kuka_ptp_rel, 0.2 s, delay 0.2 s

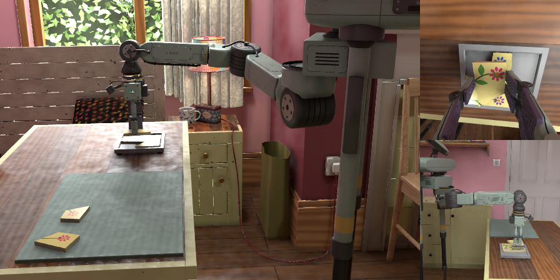R joints 53 101 -89 76 -75 94 -2, 801 -136 835, -3 6 -100, 43 -90 -7, 52. Torso joints 559. Base. Camera 37 1240 1279, 33 -90 -30, -94 -34 -1

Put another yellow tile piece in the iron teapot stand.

PTP_REL {A1 -1.86, A2 -0.81, A3 -0.79, A4 -5.63, A5 -0.59, A6 0.32, A7 -3.40}
GRIP(46.5)
